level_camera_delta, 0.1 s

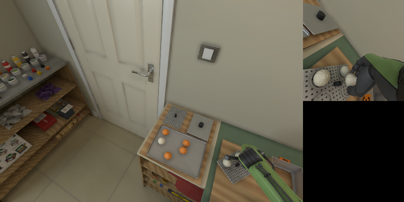R 468 745 277, 30 94 -16, 46 1 89, 34, tips 14 23 124, 24 72 125, 6 72 125, -10 41 60. Base. Camera 822, 0 74 67, 100 0 0

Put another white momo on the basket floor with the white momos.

R525500488501513499485t500504500i500499500m500498500r500500500 B500500500
